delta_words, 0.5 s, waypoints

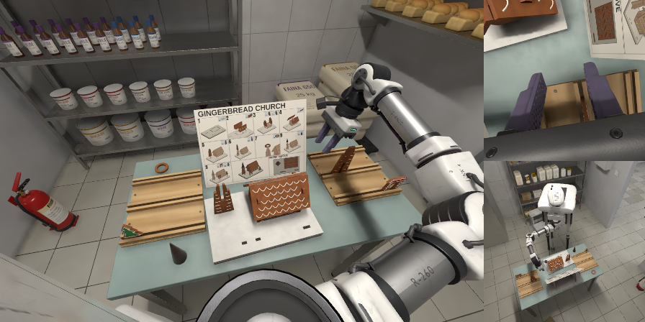R 265 435 478, -24 97 -3, -22 -2 98, 40. Base. Head 19 47. Camera 641, 0 73 68, 100 0 0

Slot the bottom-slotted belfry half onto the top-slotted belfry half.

R right 113 down 25 away 38 tipaway 2 cw 1 tipright 14 B500500500
